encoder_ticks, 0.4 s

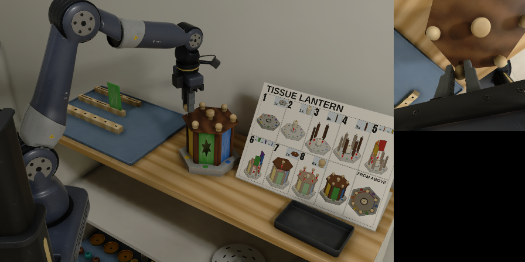R joints 55 32 73 0 75 7, 337 -400 187, 1 -1 -100, -89 -46 0, 19. Torso joints 422. Base. Camera -862 -384 842, 85 -3 -53, -3 -100 1
2677,2409,2874,2047,2903,2133,19,422,0,0,2048

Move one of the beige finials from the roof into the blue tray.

2579,2361,2951,2046,2873,2115,1,422,0,0,2048
